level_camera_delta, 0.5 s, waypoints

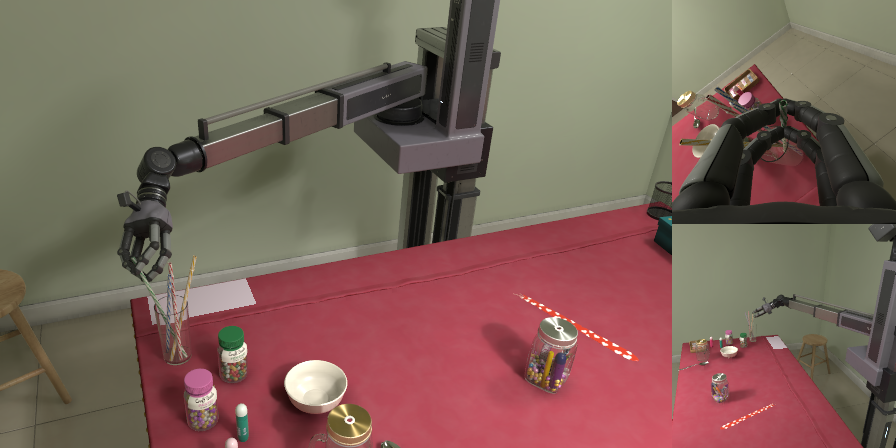R -362 691 990, 4 50 -86, -93 35 16, 0, tips 18 -4 146, 18 2 146, -18 5 146, -18 -6 146. Camera 1648, 1 50 87, 100 -3 0

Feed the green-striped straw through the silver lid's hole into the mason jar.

R500461500501499499501t500507497i500491495m500488495r500509495
